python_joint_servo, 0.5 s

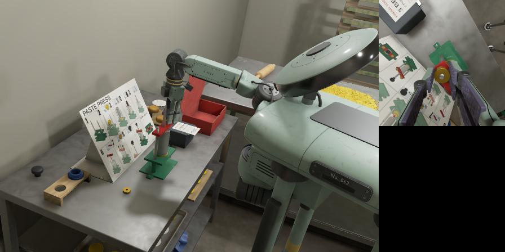R joints 65 114 -83 88 -65 97 134, 729 -149 994, 0 0 -100, -96 29 0, 27. Torso joints 610. Base. Camera -138 836 1654, 54 -70 -46, -74 -66 13
arm.servo_j([1.130, 1.997, -1.449, 1.540, -1.143, 1.694, 2.333])
arm.gripper.move(0.027)
torso.move(0.610)
base.move(0.000, 0.000, 0.000)

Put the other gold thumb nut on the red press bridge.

arm.servo_j([1.130, 1.999, -1.449, 1.542, -1.141, 1.693, 2.343])
arm.gripper.move(0.037)
